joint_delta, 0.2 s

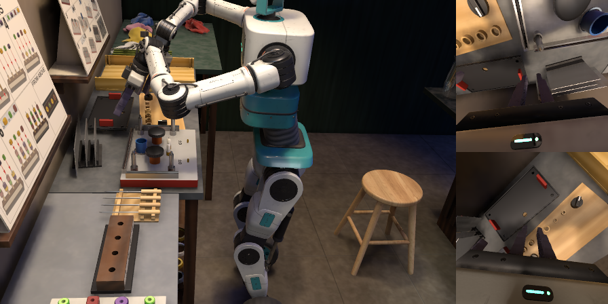R joints 99 34 -102 109 73 -77 -58, 512 -125 119, 37 -2 -93, -64 -72 -24, 27. L joints 72 17 -73 94 46 -96 73, 565 46 114, 46 4 -89, -8 100 1, 26. Torso joints 394. Base. Camera 219 1464 806, -3 -86 -51, -100 0 7

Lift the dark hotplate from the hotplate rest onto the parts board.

R500559464502429561305500 L494434481408459542498500 B500500500
